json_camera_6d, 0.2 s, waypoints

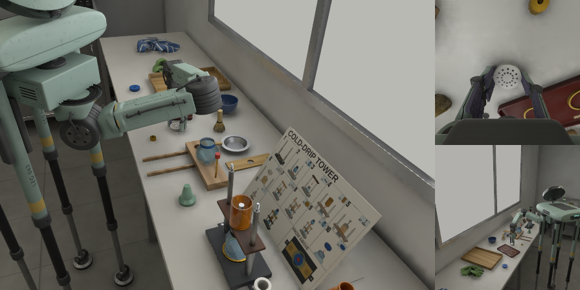R -174 -88 1443, -4 82 57, -91 -26 32, 52. Base. Camera 785, 4 -82 -57
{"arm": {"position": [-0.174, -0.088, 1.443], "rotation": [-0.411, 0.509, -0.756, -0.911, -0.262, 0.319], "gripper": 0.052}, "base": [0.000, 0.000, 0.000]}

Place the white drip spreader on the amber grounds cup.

{"arm": {"position": [-0.173, -0.094, 1.437], "rotation": [-0.412, 0.510, -0.755, -0.911, -0.263, 0.318], "gripper": 0.047}, "base": [0.000, 0.000, 0.000]}
